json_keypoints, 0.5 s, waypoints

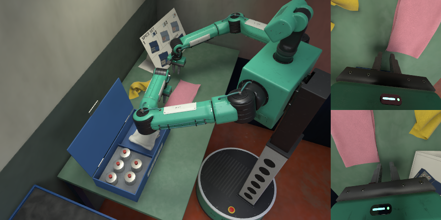R 654 -52 937, -1 0 -100, 94 34 -1, 22. L 561 195 936, -1 1 -100, -94 -34 0, 22. Base. Camera -140 946 2135, 41 -46 -78, -75 -66 -1
{"right": {"points": [655.5, -51.3, 1057.0, 634.6, -58.8, 937.3, 674.2, -44.5, 936.8]}, "left": {"points": [561.5, 194.7, 1056.3, 541.0, 188.1, 936.4, 580.5, 202.5, 936.2]}, "base": [0.0, 0.0, 0.000]}

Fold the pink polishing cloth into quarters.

{"right": {"points": [649.4, -49.3, 1056.9, 620.3, -61.5, 937.0, 677.7, -38.0, 936.8]}, "left": {"points": [560.9, 193.5, 1056.1, 531.1, 182.4, 936.3, 588.7, 205.6, 935.9]}}
